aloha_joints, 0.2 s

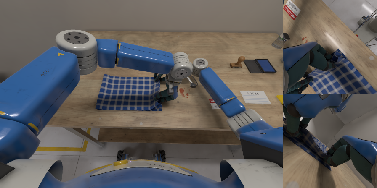R joints 28 32 -24 72 119 -72 -89, 550 -82 909, 1 67 -74, 0 74 67, 0, tips 15 33 124, 21 46 124, 4 44 125. L joints 82 12 -87 85 82 -81 0, 422 -82 910, 0 67 -74, 0 74 67, 0, tips 14 -36 125, 22 -48 125, 4 -48 125. Torso joints 667. Base. Head 0 58. Camera 123 -2 1443, 53 0 -85, 0 -100 0
[1.435, 0.208, -1.514, 1.487, 1.425, -1.419, -0.002, 0.00, 0.014, -0.036, 0.125, 0.022, -0.048, 0.125, 0.004, -0.048, 0.125, 0.492, 0.554, -0.420, 1.258, 2.074, -1.257, -1.546, 0.00, 0.015, 0.033, 0.124, 0.021, 0.046, 0.124, 0.004, 0.044, 0.125, 0.667, 0.000, 0.000, 0.000, -0.001, 1.012]

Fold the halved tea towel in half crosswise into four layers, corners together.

[1.439, 0.210, -1.511, 1.490, 1.427, -1.422, 0.000, 0.02, 0.015, -0.035, 0.124, 0.022, -0.058, 0.126, 0.004, -0.059, 0.125, 0.492, 0.556, -0.419, 1.263, 2.074, -1.256, -1.541, 0.05, 0.015, 0.034, 0.123, 0.021, 0.058, 0.126, 0.004, 0.058, 0.126, 0.667, 0.000, 0.000, 0.000, -0.002, 1.011]
